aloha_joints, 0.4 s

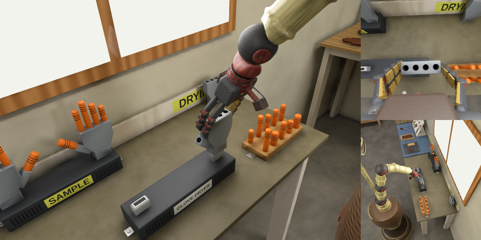R joints -22 18 -10 132 -30 21 52, 555 161 206, 41 -3 -91, -7 -100 0, 103. Torso joints 248. Base. Camera 162 642 651, 62 -53 -57, -69 -72 -8
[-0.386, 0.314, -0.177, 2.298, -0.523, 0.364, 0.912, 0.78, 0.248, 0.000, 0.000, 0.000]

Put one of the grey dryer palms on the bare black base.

[-0.385, 0.341, -0.151, 2.303, -0.612, 0.313, 1.005, 0.72, 0.248, 0.000, 0.000, 0.000]
